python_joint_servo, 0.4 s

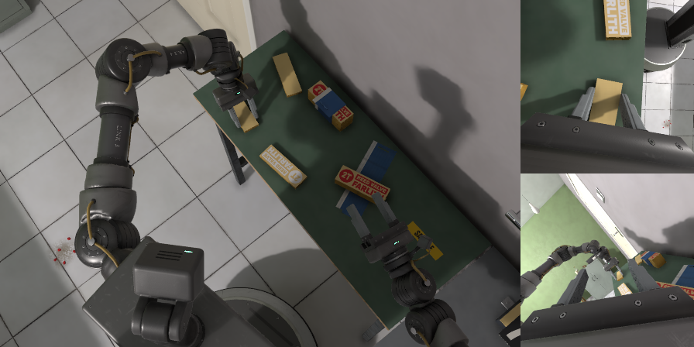R joints 68 51 -102 122 27 5 -89, 499 -72 198, 37 91 17, 85 -26 -46, 72. L joints 105 41 -135 79 -48 40 -159, 552 355 19, -15 -38 -91, -93 36 0, 45. Torso joints 612. Base. Camera 123 -219 1400, 22 29 -93, 65 -76 -9
right.servo_j([1.183, 0.894, -1.781, 2.121, 0.475, 0.089, -1.545])
right.gripper.move(0.072)
left.servo_j([1.826, 0.720, -2.352, 1.373, -0.843, 0.703, -2.767])
left.gripper.move(0.045)
torso.move(0.612)
base.move(0.000, 0.000, 0.000)

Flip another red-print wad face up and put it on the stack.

right.servo_j([1.185, 0.895, -1.780, 2.122, 0.473, 0.087, -1.543])
left.servo_j([1.860, 0.726, -2.344, 1.388, -0.870, 0.724, -2.744])
left.gripper.move(0.039)
